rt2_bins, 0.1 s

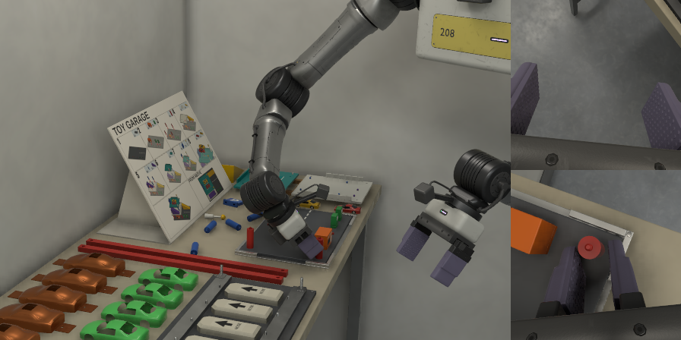R 336 -192 39, -56 32 -76, 49 87 0, 24. L 466 198 181, 54 -19 -82, -34 -94 0, 94. Base. Camera 1451 893 724, -62 -72 -31, -76 65 2

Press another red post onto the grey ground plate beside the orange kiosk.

0 128 128 128 128 128 128 184 128 128 128 128 128 128 0 128 128 128
